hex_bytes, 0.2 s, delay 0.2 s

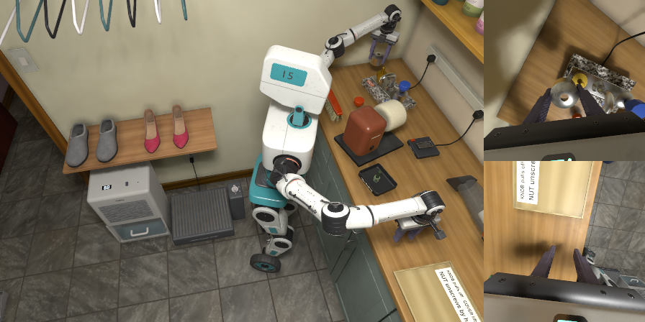R 547 1202 521, 0 100 0, -99 0 -17, 47. L 671 1145 1515, -1 100 0, 78 1 -62, 63. Base. Camera 1310, -4 80 60, 100 5 0

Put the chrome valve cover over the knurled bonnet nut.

800800800800800800A2480789F84E8008008008D0800800800
